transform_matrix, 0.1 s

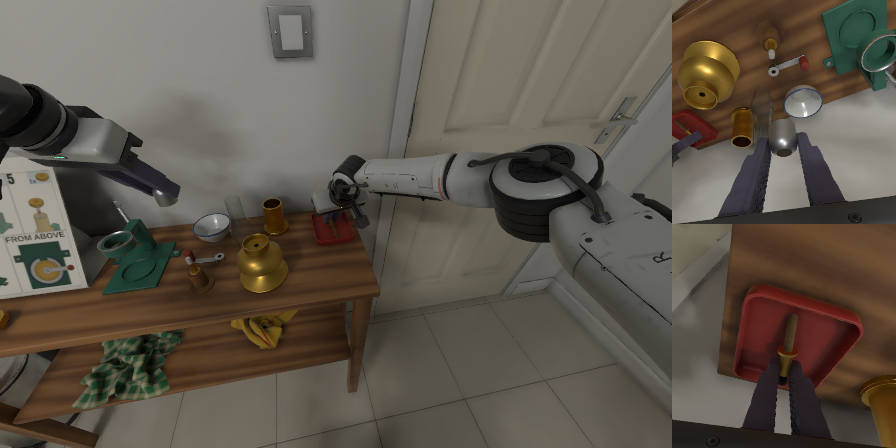R 720 -23 30, 52 16 -84, -31 95 0, 13. L 554 288 249, 56 -10 -82, 18 98 0, 32. Camera 154 -5 487, 76 -5 -65, -6 -100 0
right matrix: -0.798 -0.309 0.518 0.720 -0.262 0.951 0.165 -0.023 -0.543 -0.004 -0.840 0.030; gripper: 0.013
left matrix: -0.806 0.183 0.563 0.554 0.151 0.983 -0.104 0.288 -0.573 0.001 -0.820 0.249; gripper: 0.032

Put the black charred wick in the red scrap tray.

right matrix: -0.798 -0.309 0.517 0.722 -0.262 0.951 0.165 -0.022 -0.543 -0.004 -0.840 0.025; gripper: 0.030
left matrix: -0.807 0.183 0.562 0.555 0.150 0.983 -0.105 0.288 -0.571 -0.001 -0.821 0.249; gripper: 0.020
